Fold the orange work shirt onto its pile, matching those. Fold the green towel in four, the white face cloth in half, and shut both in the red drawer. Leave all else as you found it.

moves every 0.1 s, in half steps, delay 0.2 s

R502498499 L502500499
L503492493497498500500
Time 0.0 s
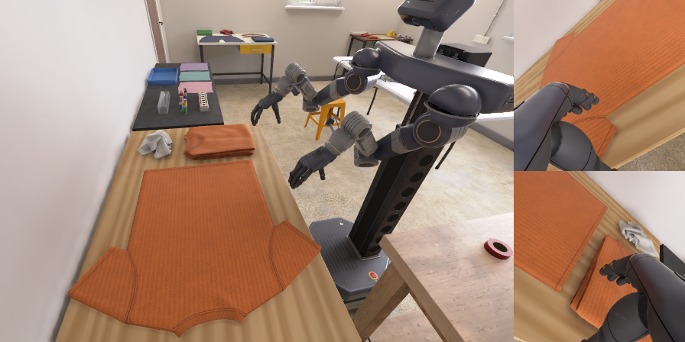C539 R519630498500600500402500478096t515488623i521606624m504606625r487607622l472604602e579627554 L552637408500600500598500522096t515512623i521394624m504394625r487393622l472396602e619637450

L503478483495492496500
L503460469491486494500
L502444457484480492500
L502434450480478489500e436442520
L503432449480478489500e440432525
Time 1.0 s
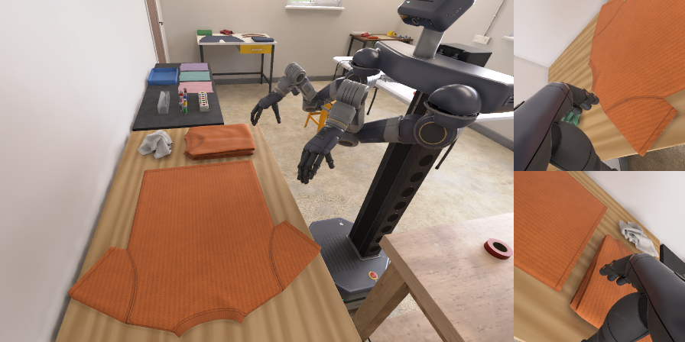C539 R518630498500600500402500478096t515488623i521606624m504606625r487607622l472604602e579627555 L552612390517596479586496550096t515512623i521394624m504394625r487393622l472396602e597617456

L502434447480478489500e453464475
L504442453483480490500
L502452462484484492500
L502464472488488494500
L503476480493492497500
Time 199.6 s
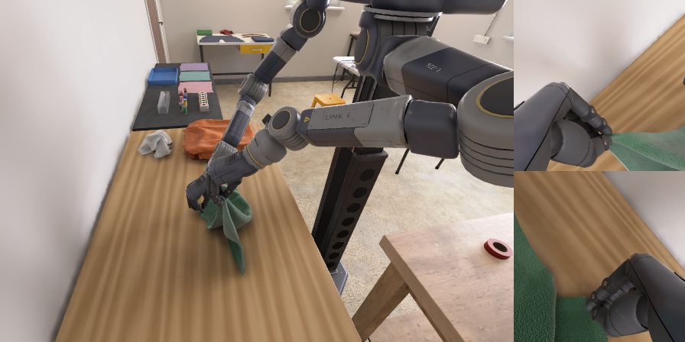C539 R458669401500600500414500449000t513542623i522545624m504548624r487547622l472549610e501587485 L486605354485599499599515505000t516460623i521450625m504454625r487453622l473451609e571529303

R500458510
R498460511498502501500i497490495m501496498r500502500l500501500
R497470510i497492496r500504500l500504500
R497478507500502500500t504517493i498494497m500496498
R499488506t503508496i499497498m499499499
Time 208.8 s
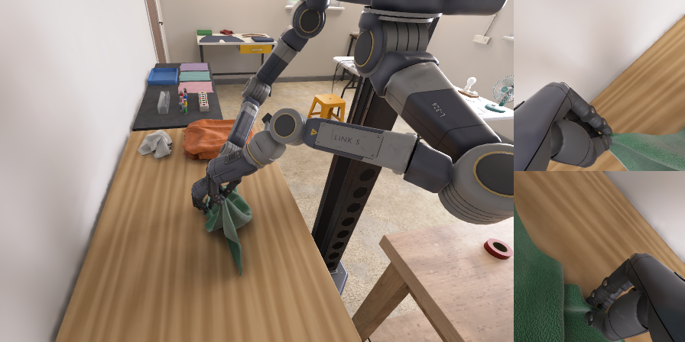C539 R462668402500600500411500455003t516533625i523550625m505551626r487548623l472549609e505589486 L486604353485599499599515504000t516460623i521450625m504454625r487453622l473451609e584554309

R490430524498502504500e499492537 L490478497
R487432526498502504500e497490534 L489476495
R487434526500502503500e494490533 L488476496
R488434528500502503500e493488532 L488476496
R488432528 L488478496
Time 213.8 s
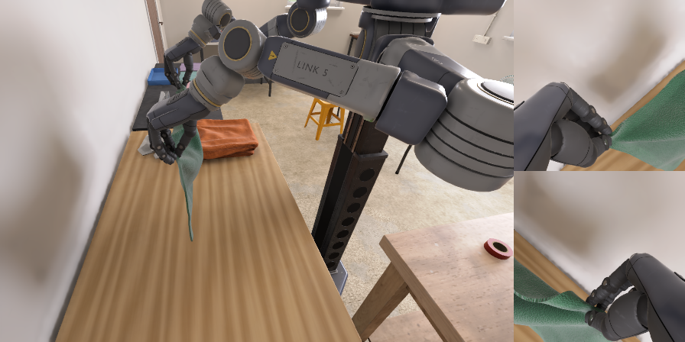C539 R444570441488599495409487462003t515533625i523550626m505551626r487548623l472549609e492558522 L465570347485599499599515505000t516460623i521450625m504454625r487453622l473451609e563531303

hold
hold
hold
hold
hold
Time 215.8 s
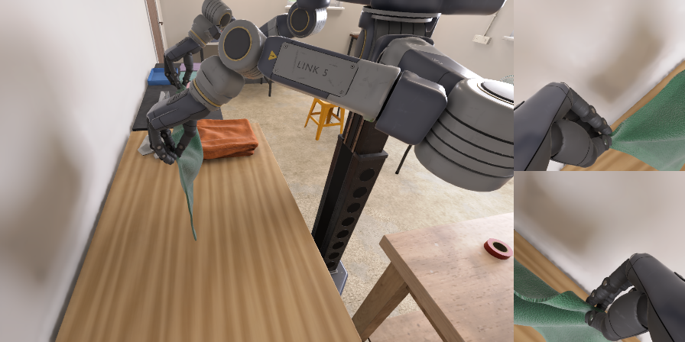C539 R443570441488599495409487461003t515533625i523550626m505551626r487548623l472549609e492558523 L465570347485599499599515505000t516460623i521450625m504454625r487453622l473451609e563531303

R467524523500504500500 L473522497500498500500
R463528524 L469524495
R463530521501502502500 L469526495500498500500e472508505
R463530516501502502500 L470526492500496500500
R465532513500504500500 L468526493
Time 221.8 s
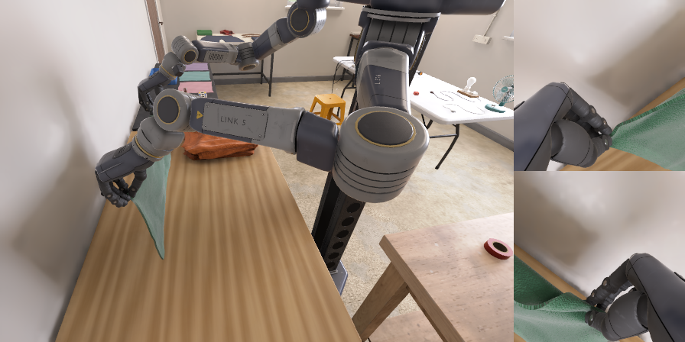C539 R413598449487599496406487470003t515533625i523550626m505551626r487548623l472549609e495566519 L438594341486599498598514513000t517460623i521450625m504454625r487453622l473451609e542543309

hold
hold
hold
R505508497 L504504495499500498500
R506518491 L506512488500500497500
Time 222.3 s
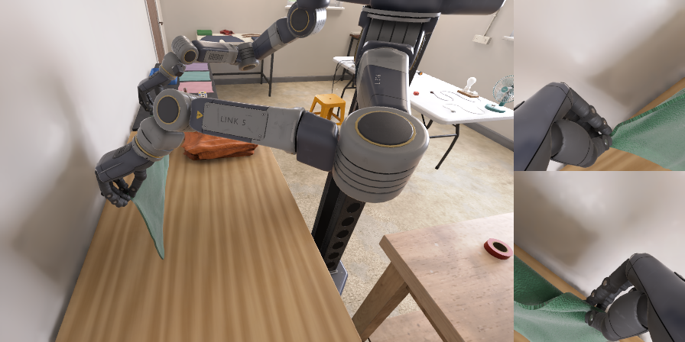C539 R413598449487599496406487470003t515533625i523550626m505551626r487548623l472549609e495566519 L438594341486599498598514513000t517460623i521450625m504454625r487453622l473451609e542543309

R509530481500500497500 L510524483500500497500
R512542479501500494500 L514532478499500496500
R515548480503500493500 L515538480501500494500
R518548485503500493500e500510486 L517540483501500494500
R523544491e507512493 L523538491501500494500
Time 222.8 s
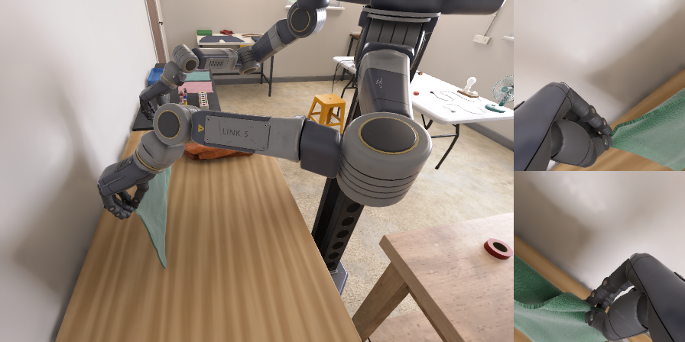C539 R416607445491600497405490469003t515533625i523550626m505551626r487548623l472549609e495570515 L440601336489599499599511513000t517460623i521450625m504454625r487453622l473451609e545546309

R529542496502500496500 L530538498501500494500
R536540502501500494500 L536536502501500494500e516510498
R539538504501500494500 L539534504501500494500
R538534505502500496500 L542534504499500496500
R538534505502500496500 L543534506499500496500
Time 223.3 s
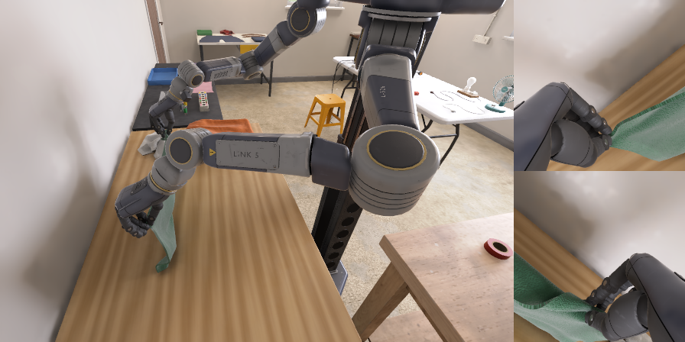C539 R424619444495600498405495469003t515533625i523550625m505551626r487548623l472549609e500575515 L448612335495600500599505513000t517460623i521450626m504454625r487453622l473451609e550549309

R539532507501500494500 L543532509501500494500
R540528508501500494500 L543532509500500493500
R541526510502500496500e523512508 L543530509e522510499
R541526510502500496500 L544528511501500494500
R541524510502500496500 L547528511501500494500
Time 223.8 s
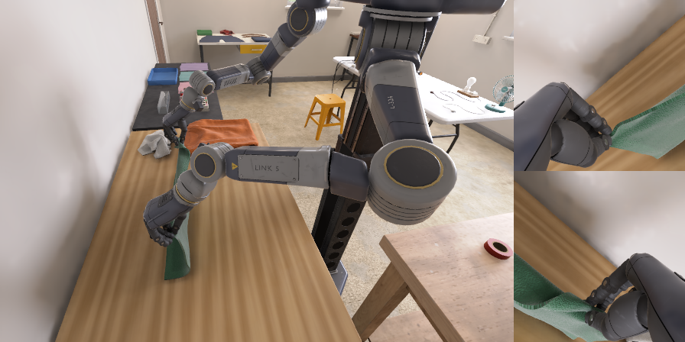C539 R434628445500600500405500469003t515533625i523550625m505551626r487548623l472549609e508580516 L460621337499600500599501513000t517460623i521450626m504454625r487453622l473451609e558554309

R540524508501500494500 L547528511499500496500
R540524508501500494500 L546528509501500494500
R541524510502500496500 L546528509
R541524510502500496500 L544528511499500496500
R540524511501500494500 L545530512501500494500e523510506
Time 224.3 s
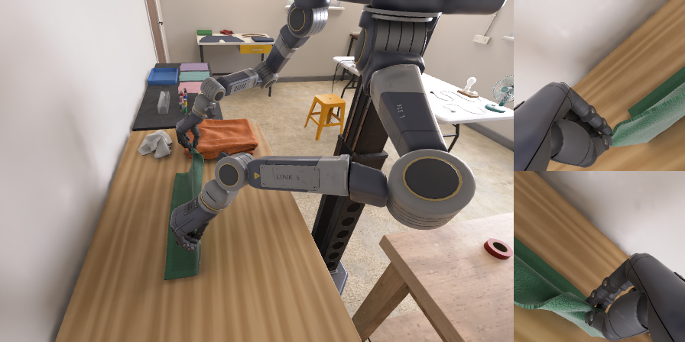C539 R444634447504600501405504470003t515533625i523549625m505551626r487548623l472549609e515584518 L471628339504600500599496513000t517460623i521450626m504454625r487453622l473451609e564557310

R540526511501500494500t503531488 L544530511501500494500e523508506
R540526511502500496500 L544530511499500496500e526510506
R541526510502500496500 L544530511501500494500
R541526510503500493500i496484493e521502509 L544528511501500494500
R541526510e520500511 L544528511499500496500
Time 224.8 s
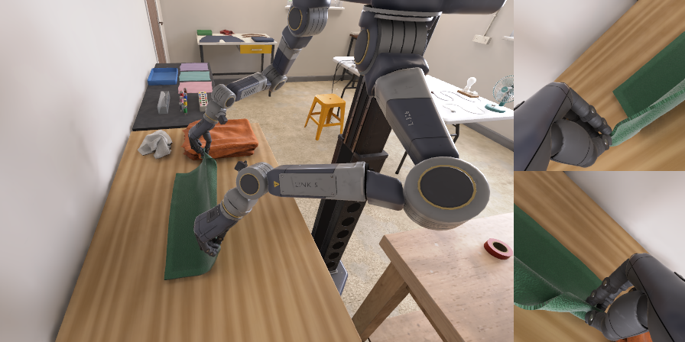C539 R456642450508600502405508470002t515533625i523550625m505551626r487548623l472549609e526587519 L484638342508600501599492513000t517460623i521450626m504454625r487453622l473451609e574561312

R540526511502500496500e522500511 L544530511499500496500
R541526510502500496500e521500509 L544530511501500494500
R541526510501500494500 L545530512501500494500
R541526510501500494500 L545530512
R541524510502500496500 L546528509500500497500
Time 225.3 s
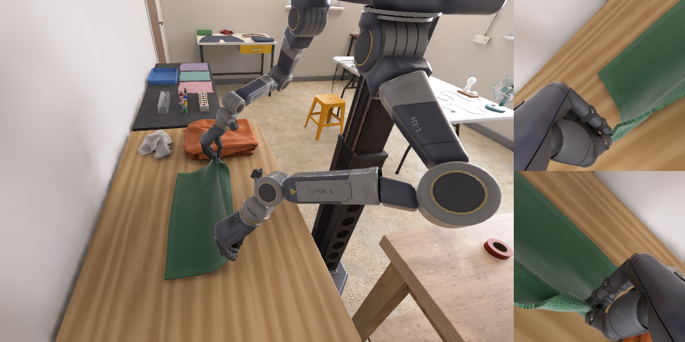C539 R466648452512599504405512470002t515533625i522550625m505551626r487548623l472549609e531587521 L495645344512599501598488513000t517460623i522450626m504454625r487453622l473451609e580564314

R541524510500500497500 L546528509500500497500
R541524510500500497500 L545528512500500497500
R542524512502500496500 L545528512499500496500
R541522510e503486518 L544526511
R534518510e491480521 L540522508500500497500
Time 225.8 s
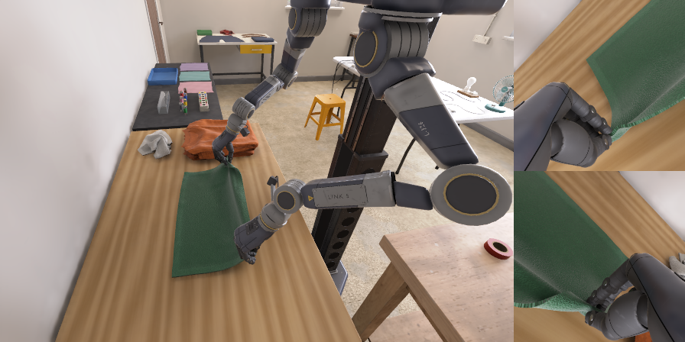C539 R478656455515599505406516470002t515533625i522550625m505551626r487548623l472549609e537585526 L508654347515599502598485513000t517459623i522450626m504454625r487453622l473451609e591567319

R527514508500500497500e493486515 L532518507e509492499
R519510506e500494507 L521512505500500497500e496488491
R512508504e502498503 L514508502e494492492
R507504503 L508504501e497494495
R504500502
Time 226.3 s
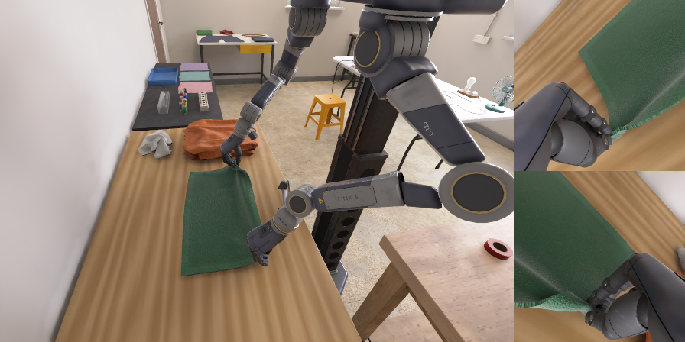C539 R485660456517598505406517470002t515533625i522549625m505551626r487548623l472549609e537582529 L515659349517598502598483513000t517459623i522450626m504454625r487453622l473451609e594566319

hold
hold
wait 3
R497494500500502500500 L496492501
R490490500500504500500 L487486499
R483486500500504500500 L476482497
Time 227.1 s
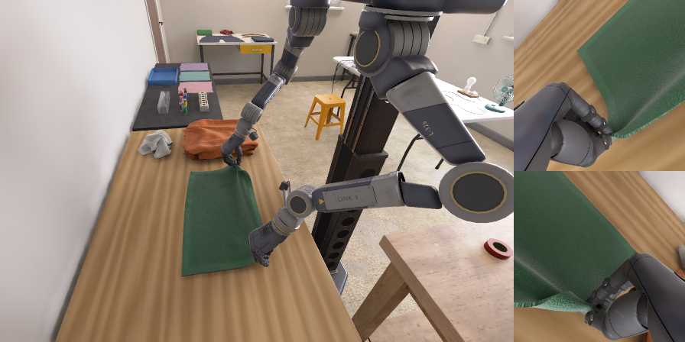C539 R485660456517598505406518470002t515533625i522549625m505551626r487548623l472549609e537582529 L516659349517598502598483513000t517459623i522450626m504454625r487453622l473451609e593565319

R477484499500506500500 L465480495
R474486498 L461480496
R474488498500504500500 L459484494
R474490498 L459486494
R476492497 L458488493
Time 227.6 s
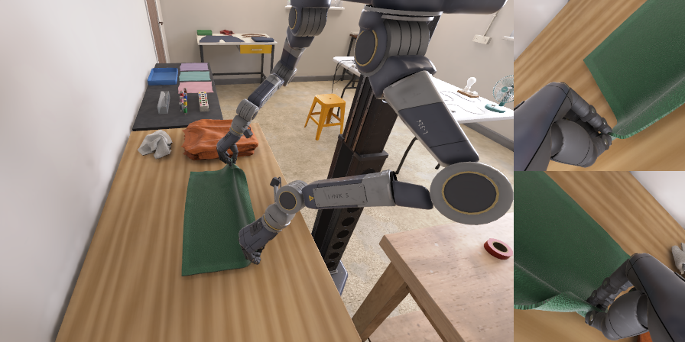C539 R479657456517598505405518474002t515533625i522549625m505551626r487548623l472549609e535584527 L507654348518598502598482513000t517459623i522450626m504454625r487453622l473451609e585564315

R476494497 L458490493
R474494498 L458492493
R473496497 L457494494
R473496497 L457496494e457498494
R472500498 L457500494e452496495
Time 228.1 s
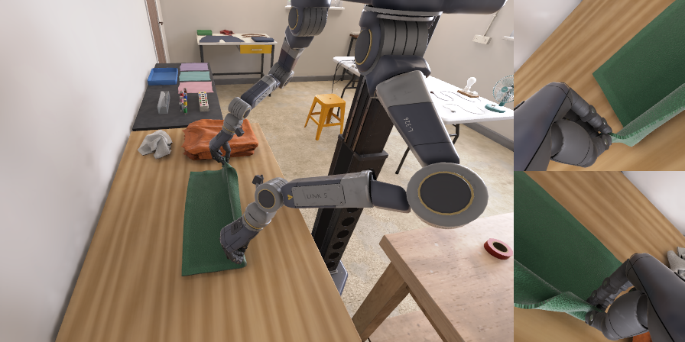C539 R471655455517598505405518475002t515533625i522549625m505551626r487548623l472549609e531585524 L495652346518598502598482513000t517459623i522450626m504454625r487453622l473451609e574564313

R469504497500500500500 L457502494500500500500
R469506497500500497500 L457506494
R470508496 L458510493499500498500
R472510498 L459514494500500497500
R472512498502500499500 L461514496
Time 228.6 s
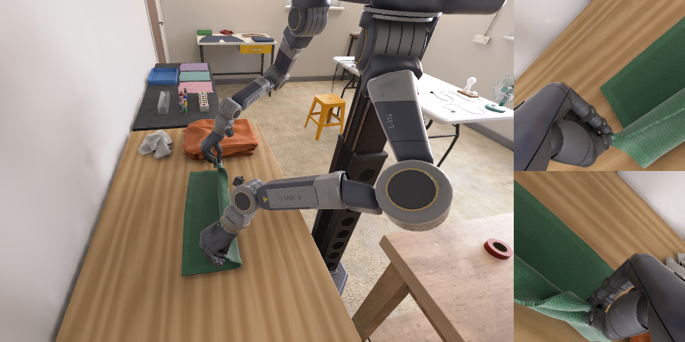C539 R463656454519598505405519475002t515533625i522549625m505551626r487548623l472549609e525586520 L482653344518598502597482513000t517459623i522450626m504454625r487453622l473451609e561564313

R472514498500500497500 L461516496499500498500
R472514498500500497500 L459518494499500498500
R472516498 L462520495500500497500
R473518497502500499500 L465524495e451500517
R474520498500500497500 L465526495499500498500e451502520
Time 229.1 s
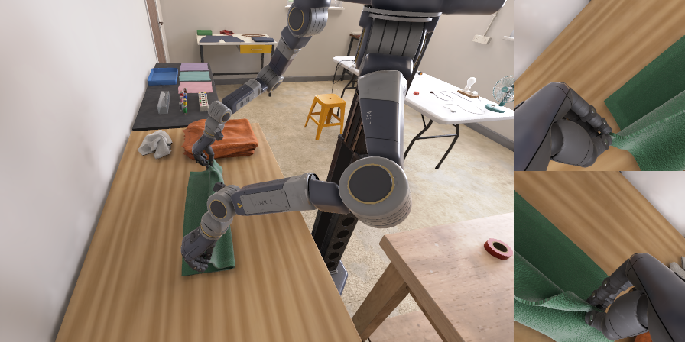C539 R455659453521598505406522475002t515533625i522549625m505551626r487548623l472549609e519586516 L472657343521598503597479513000t517459623i522450626m504454625r487453622l473451609e551565316

R477522499 L467528494499500498500
R479524498500500497500 L470530496500500497500
R482524498 L472530495500500497500
R484520499502500499500 L476526497
R488518501 L483520497499500498500
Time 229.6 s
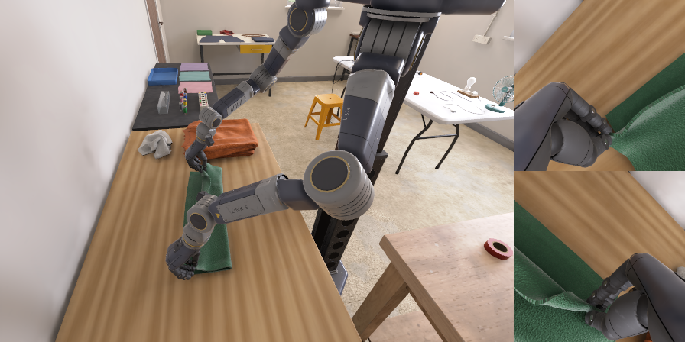C539 R448666452524597506406525475002t515533625i522549625m505551626r487548623l472549609e511585510 L461666341524597503596476513000t517459623i522449626m504454625r487453622l473451609e537567324

R496514501 L490514497
R500510500499502498500 L494510499500500500500
hold
R501500502
hold
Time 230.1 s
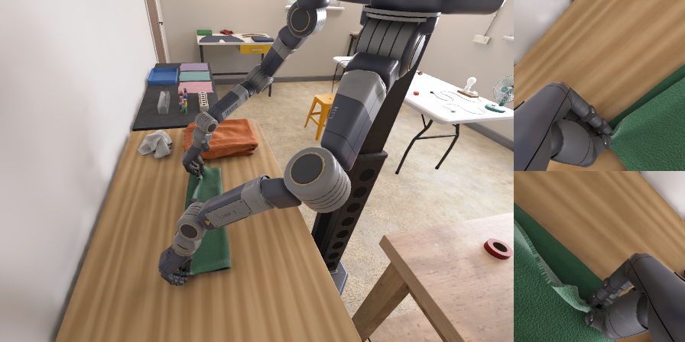C539 R445670452525597506406526476002t515533625i522549625m505551626r487548623l472549609e509585508 L457670340525597503596475513000t517459623i522449626m504454625r487453622l473451609e533569328

hold
hold
R498500501501500504500 L500500500498500504500
R496502501499500508500 L497502500499500508500
R497502500496500512500 L497502500498500511500
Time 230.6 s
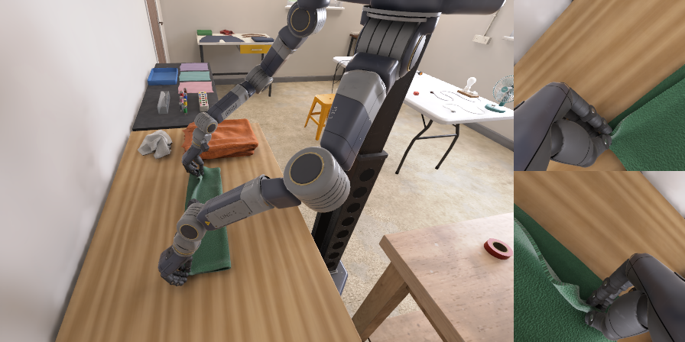C539 R445671452525597506406526476002t515533625i522549625m505551626r487548623l472549609e509585508 L457671340525597503596475513000t517459623i522449626m504454625r487453622l473451609e533569328

R497500500496500512500 L499502498498500511500
R499500498
L501500502500500503500
hold
hold
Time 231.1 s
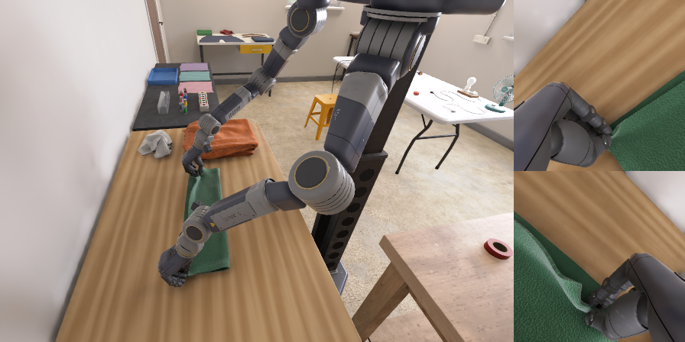C539 R444671451517598504405518476002t515533625i522549625m505551626r487548623l472549609e512587508 L456671340518598502598482513000t517459623i522450626m504454625r487453622l473451609e535571327

R501498502
hold
hold
R497498502499502508500 L497496500500500507500
R491496501498504514500t503525491i498490496m499496497r500503499l499504500 L492494499498500514500t501485494i498509496m500501498r500496500l499496500e506500498
R490496500496504512500t501508497i499504500m499507499r500512500l499510501 L492494499498500514500t499500499i500492501m500489500r499487501l498488501
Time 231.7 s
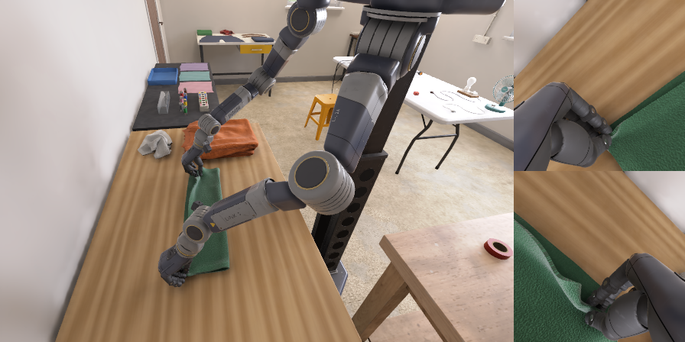C539 R443671451516599504404517476002t515533625i522549625m505551626r487548623l472549609e513588508 L456672340516599502598483513000t517459623i522450626m504454625r487453622l473451609e536571327

R487496502497504510500t500494499i499516501m499513500r500516500l499522501 L490494497498500511500t499514501i500485500m500482501r499482501l498481501
R486498505499502508500t501491499i500519500m500516499r500516499l500517500e493498500 L490494497500500507500t499518502i500483500m500478501r500481501l500482500
R487498502499500506500t500489500i499519499m500513500r501511499l501509499e490496500 L492496499499500506500t499517502i500487499r501489499
R485498503498500504500t500494500i499509499m500506500l502504499e492498499 L493496497499500506500t499507501i500494500m500493500
R486496505498500504500t500498500i500502499e492498499 L493496497l501498499
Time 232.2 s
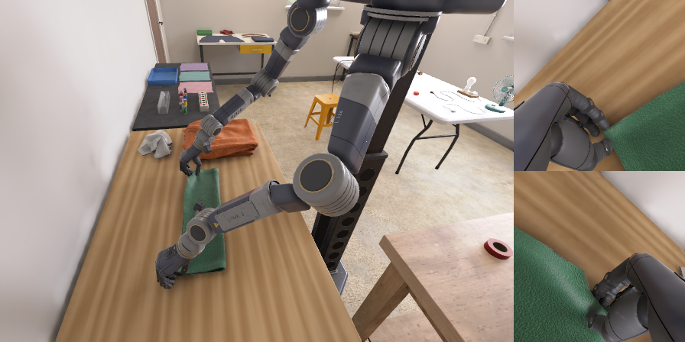C539 R439671451507600502403507478023t515527624i522565626m504566625r487566622l471569610e514588508 L452670339506600501599493513024t515472624i521433626m504434626r487433623l471431610e537572327

R488496504501500504500r500501500e492496499 L493494497500500503500t500499500i500501500r500499500
R488496504501500504500t500501500i500499500 L494492499499500506500
R488494504498500504500 L494490499
R488492504 L496490498500500503500
R488492504500500503500 L496488498500500503500
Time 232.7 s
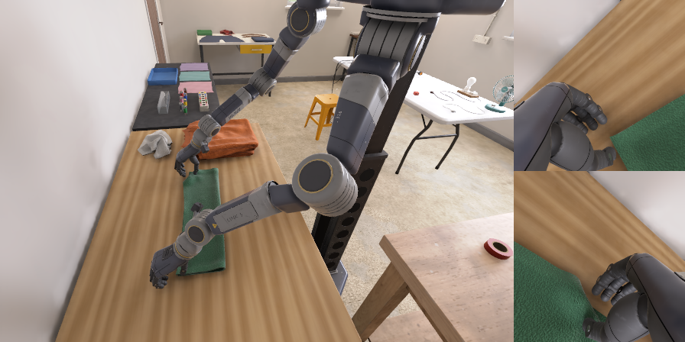C539 R435670452503600501402504478031t515524624i521569625m504569625r488570622l473571609e513588508 L450669338503600500599497513031t515476625i521431626m504430626r488430622l473428609e537572327

R489492505 L496486498500500503500
R487490506500500503500 L496484498500500503500
R489490505500500503500 L496486498
L498490501
R500496500
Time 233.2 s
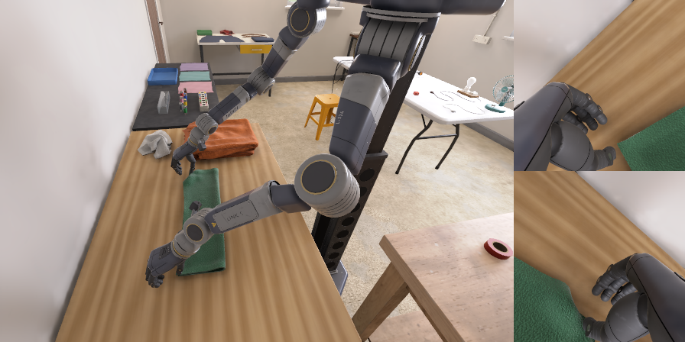C539 R431668453501600500402501478030t515524624i521569625m504569625r488570622l473571609e511587508 L448666337500600500599500513030t515476625i521431626m504430626r488430622l473428609e538571326

hold
hold
R504486502 L502484503498506501500t500503500i500497500m500497500r500497500l500497500
R502470503 L503464505498512501500t500512500i500488500m500489500r500488500l500489500
R501446509 L506444513500520500500t500513500i500488500m500488500r500488500l501490500
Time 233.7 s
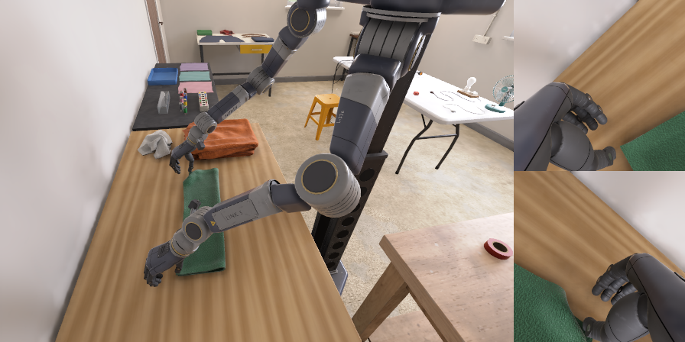C539 R430667453501600500402501478030t515524624i521569625m504569625r488570622l473571609e511586509 L448665337500600500599500513030t515476625i521431626m504430626r488430622l473428609e538570325

R500426514e499482533 L508434521500524500500e492438461
R500420517e496476537 L510434528500524500500l500496500e491438467
R500424517500500500500e496478532 L509440530502524499500e492444474
R501434519498500501500e500482527 L509450530502528499500e486448480
R502444520500500503500e501484526 L509458533500530500500e481450487
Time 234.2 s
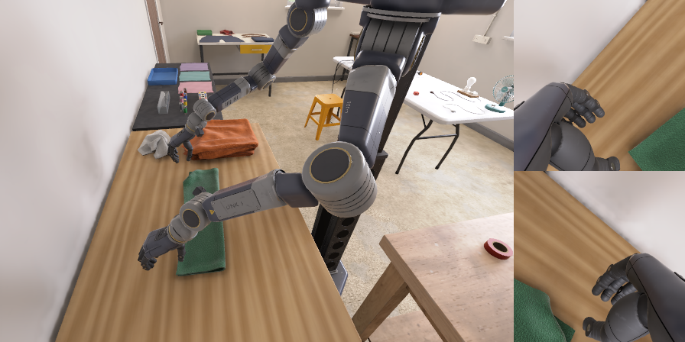C539 R430652456500600500402500478030t515525624i521569625m504569625r488570622l473571609e512583515 L448651341499600499600501495055t515488625i521419626m504418626r488418622l473417609e538560318

R502444523 L508460539500530500500
R502440528500500503500 L508460546500530500500
R503436532 L511460554500532500500
R504434537 L511460558500532500500
R505434538500500503500e504470534 L513462560500532500500
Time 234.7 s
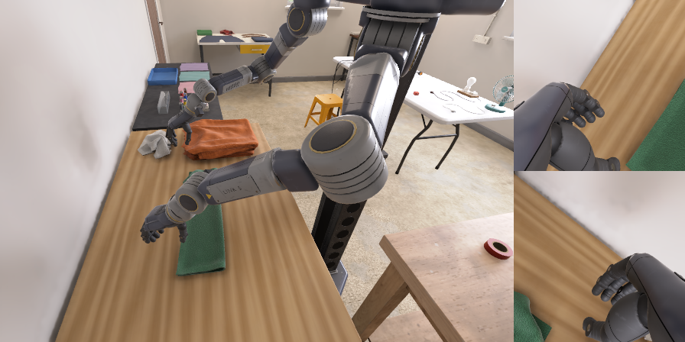C539 R430636462498600500402498478030t515525624i521569625m504569625r488570622l473571609e513579523 L450640350500600499595500468056t515489625i521418626m504418626r488418622l473415609e535548314

R505436538 L513464560502530499500
R505440535500500503500 L511468558502530499500
R504444534 L510472556500532500500e484500509
R505448531 L512478555500532500500e481500511
R506452530498500501500 L512480552500530500500
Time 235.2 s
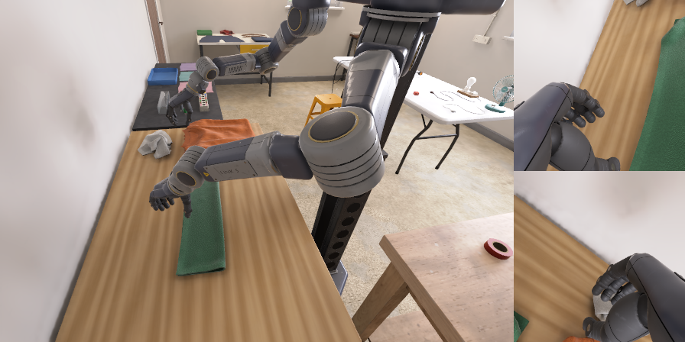C539 R430618472496600499402496478030t515525624i521569625m504569625r488570622l473571609e516572532 L453630366500600500581500442056t515489625i521418626m504418626r488418622l473415609e534545314

R508454529500500503500 L512482552500530500500
R508456529 L513484550500530500500
R507458527 L511484551500530500500
R508460526498500501500e508476519 L511484551500532500500
R508462526 L513486550500532500500
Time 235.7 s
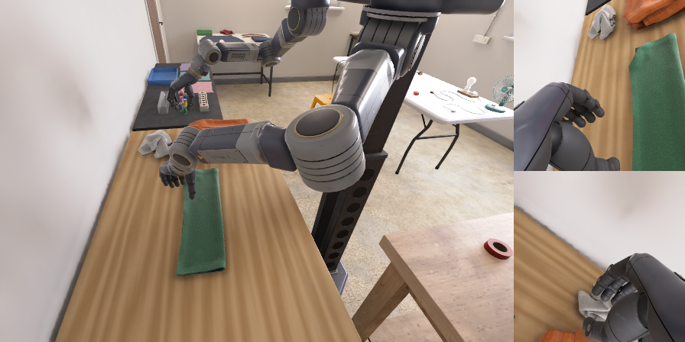C539 R432605480494600499403494478030t515525624i521569625m504569625r488570622l473571609e520567538 L455625381500600499561500421056t515489625i521418626m504418626r488418622l473415609e529546317

R510462528500500503500 L513488550502530499500e472504522
R511464526 L514490551502530499500
R510466525 L513490550500530500500
R508472521 L513494542500526500500
R509480516498500501500 L509496533500520500500
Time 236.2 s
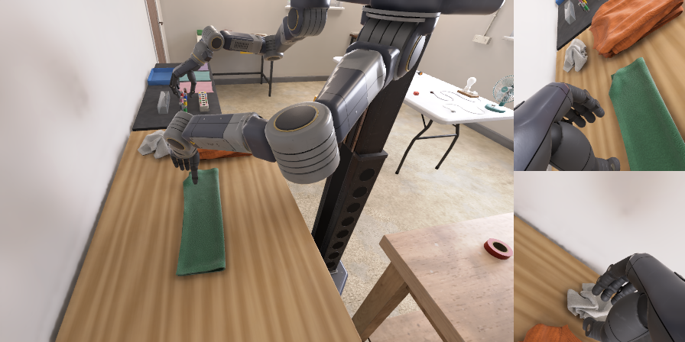C539 R433595487492600498403492478030t515525624i521569625m504569625r488570622l473571609e523561543 L458621395500600500535500406056t515489625i521418626m504418626r488418622l473415609e522548323

R507486510 L506498523500514500500
R506490505501500502500 L506498515501508502500
R504494502
L503498500500502500500
hold
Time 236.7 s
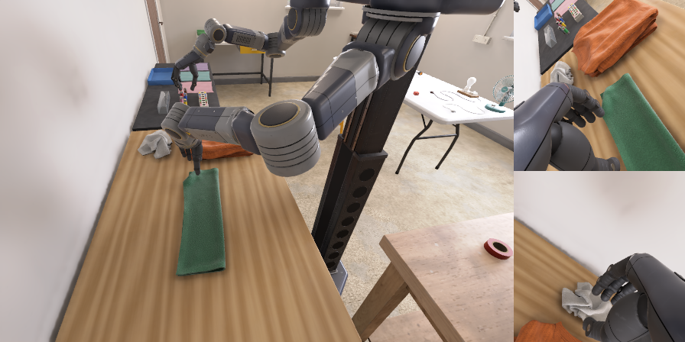C539 R435590492491600498403491478030t515525624i521569625m504569625r488570622l473571609e526559545 L460621404500600500518500402056t515489625i521418626m504418626r488418622l473415609e517549328

hold
L503500498
hold
hold
R503498498
hold
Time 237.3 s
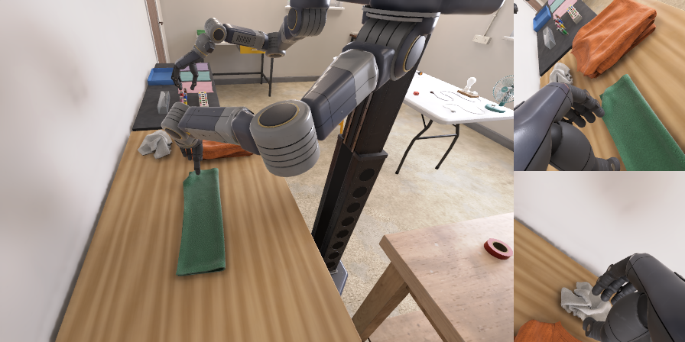C539 R435590492492600498403491478030t515525624i521569625m504569625r488570622l473571609e526559545 L460621404500600500517500402056t515489625i521418626m504418626r488418622l473415609e517549328

hold
R503502498 L502502499
R503510498e496506501 L502510499e497506502
R503522498e497518502 L503522500e496518501
R503532500e496532501 L503532500e498534501
R503542500e499542498 L502542499e501544502
R502550499e499548496 L503552498e501550504
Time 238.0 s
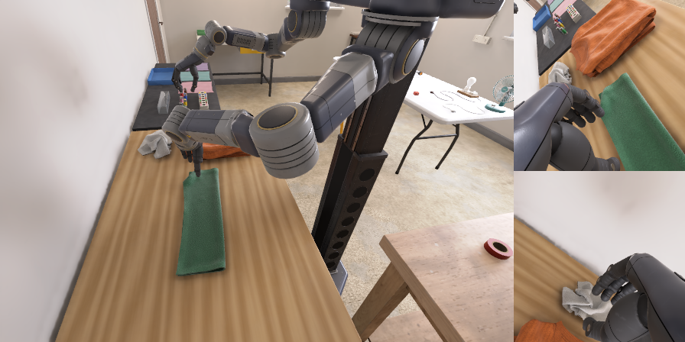C539 R435594491492600498403491478030t515525624i521569625m504569625r488570622l473571609e526563545 L460624404500600500517500402056t515489625i521418626m504418626r488418622l473415609e517553328

R503546498e498546497 L503548498e500546503
R503540498e497542500 L504540499e498542501
R503538498e497540500 L503538500e500542500
R502538499e497540500 L502538499e498542501
R503540500e497540500 L502540499e498542501
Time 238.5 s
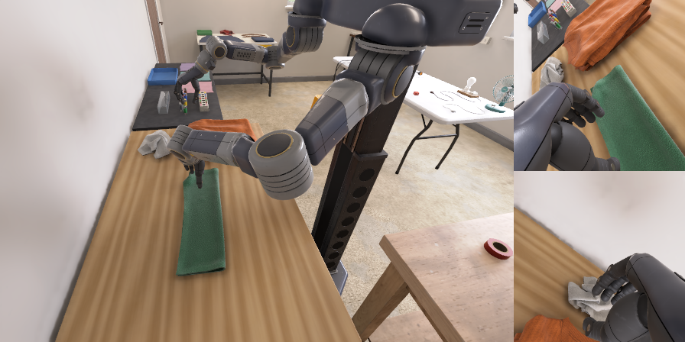C539 R435607491492600498403491478030t515525624i521569625m504569625r488570622l473571609e526576544 L460637404500600500517500402056t515489625i521418626m504418626r488418622l473415609e517566328

R502540499e497542500 L502540499e500542500
R503538498e497542500 L502540499e500542500
R503540498e497542500 L503542498e500544500
R503540500e497542500 L503540498e500544500
R503540500e497542500 L503540500e500544500
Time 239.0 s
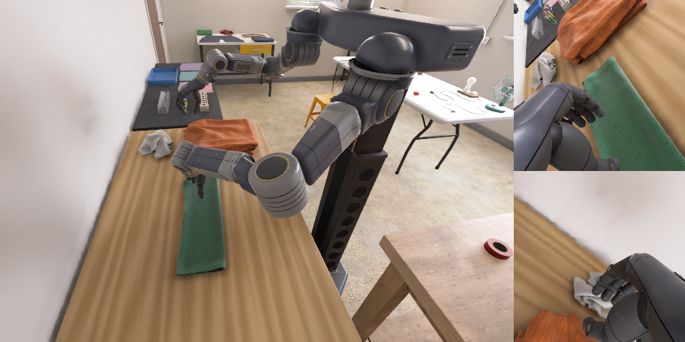C539 R435617491492600498403491478030t515525624i521569625m504569625r488570622l473571609e526585544 L460647404500600500517500402056t515489625i521418626m504418626r488418622l473415609e517575328

R502540499e497542500 L503540500e498542501
R502540499e497542500 L503542500e498542501
R502536499e496540501 L502536499e500540500
R503526498e494534502 L502526499e499534498
R503514498e494518502 L502514499
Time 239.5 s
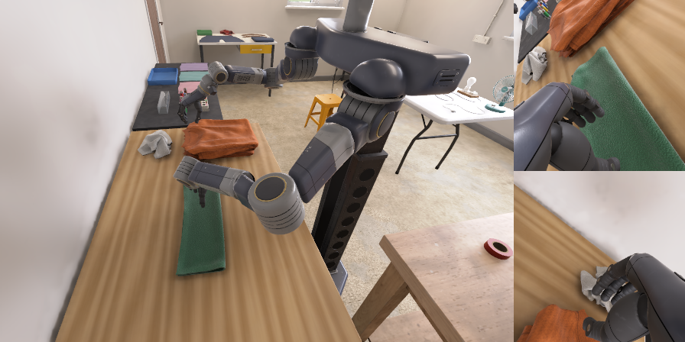C539 R435630492492600498403491478030t515525624i521569625m504569625r488570622l473571609e526599545 L460660404500600500517500402056t515489625i521418626m504418626r488418622l473415609e517589328

Re496506501
hold
hold
L503514498
L504528495500498500500
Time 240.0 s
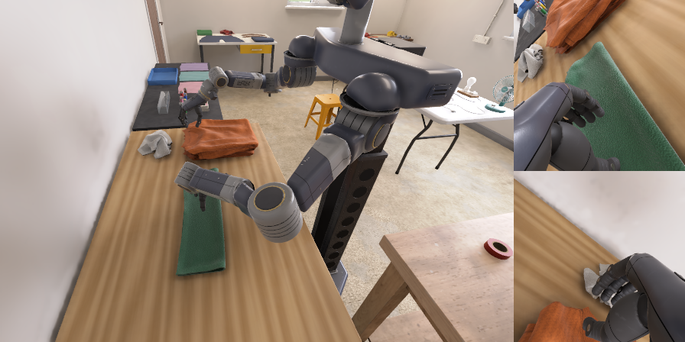C539 R435633491491600498403491478030t515525624i521569625m504569625r488570622l473571609e526601545 L460663404500600500517500402056t515489625i521418626m504418626r488418622l473415609e517591328

L504532495
L504530495
L503524498
L503518498
L502516499
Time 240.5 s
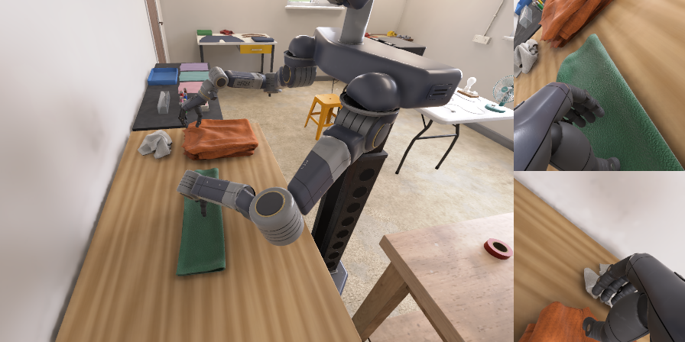C539 R435633491492600498403491478030t515525624i521569625m504569625r488570622l473571609e526601545 L460670403500600500518500402056t515489625i521418626m504418626r488418622l473415609e518595329

L502516499e499506506
L503512500e499504506
L502510499i500499500e501506504
L503510498e501508504
L503508498500500500500t500499500e500504503
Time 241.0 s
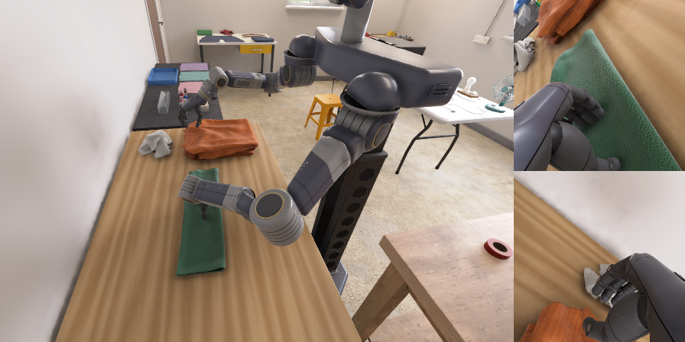C539 R435633491491600498403491478030t515525624i521569625m504569625r488570622l473571609e526601545 L460674403500600500518500402056t515489625i521419626m504418625r488418622l473415609e518598330

hold
hold
Lt501495500i500504500m500504501r500504500l500504500
Li500505500m500505500r500505500l500505500
Lr500505500l500505500
Lt500495500i500505500m500505500r500505500l500505500
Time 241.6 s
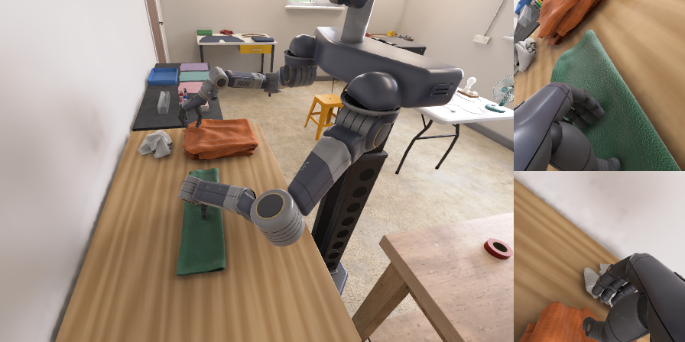C539 R435633491492600498403491478030t515525624i521569625m504569625r488570622l473571609e526601545 L460674403499600501518501402053t515488625i521420626m504420626r488421622l473419609e518598330

Li500506500m500505500r500505500l500505500
Lt500495500m500505500r500506500l500505500
R502498499 Lt500495500i500506500m500505500r500506500l500505500
Lt500495500i500506500m500505500r500506500l500505500
Lt500494500i500506500m500505500r500506500l500505500
